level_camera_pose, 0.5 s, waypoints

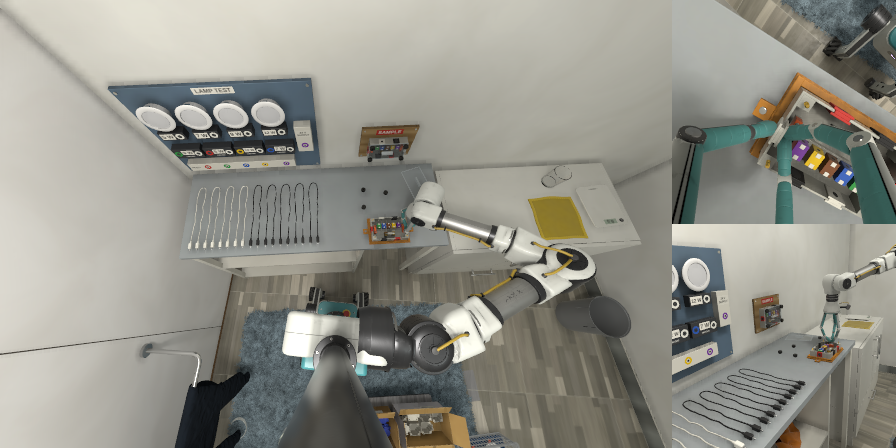R 307 994 351, 2 100 0, -100 2 -7, 5, tips 0 -15 199, 4 3 198, -5 4 198. Base. Camera 1045, 0 94 34, 100 0 0
R577748338502600500400502493005t500500500i500500500m500500500 B500500500

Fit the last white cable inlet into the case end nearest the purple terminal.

R577751338502600500400502493000t500510497i492492496m508495496
